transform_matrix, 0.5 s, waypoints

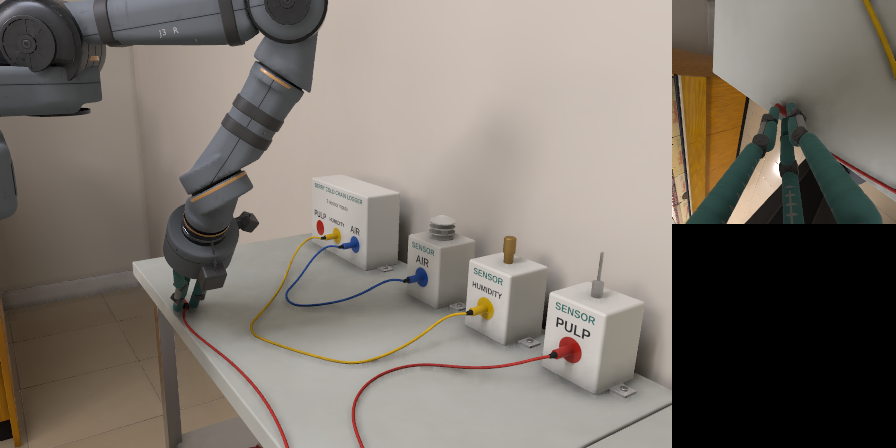R 383 111 19, 0 63 -77, 86 -39 -31, 15. Base. Camera 133 -790 403, 49 83 -27, 86 -51 1
matrix: 0.502 0.865 0.005 0.383 0.668 -0.391 0.633 0.111 0.550 -0.314 -0.774 0.019; gripper: 0.015
base: 0.000 0.000 0.000

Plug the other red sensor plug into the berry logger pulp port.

matrix: 0.550 0.835 0.036 0.401 0.630 -0.442 0.638 0.124 0.548 -0.328 -0.769 0.050; gripper: 0.008
